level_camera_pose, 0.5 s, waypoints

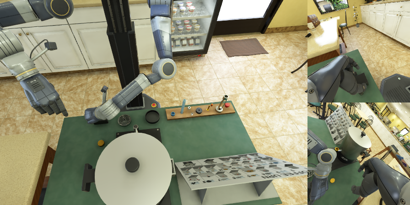R -333 465 317, 0 100 0, 67 0 -75, 30, tips 15 15 124, 15 78 125, 7 44 74, -10 40 66, -21 39 59. L -316 736 459, -4 91 42, 100 0 9, 32, tips 15 -14 124, 15 -79 125, 6 -43 74, -10 -40 66, -21 -39 60. Base. Camera 807, -1 81 59, 100 2 0
R417616329500600500567500425030t500500500i500500500m500500500r500500500l500500500 L421684365496591542600500509032t500500500i500500500m500500500r500500500l500500500 B500500500

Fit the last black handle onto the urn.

Rt500501500l500500499 L422692364494591542599500512032i500499500
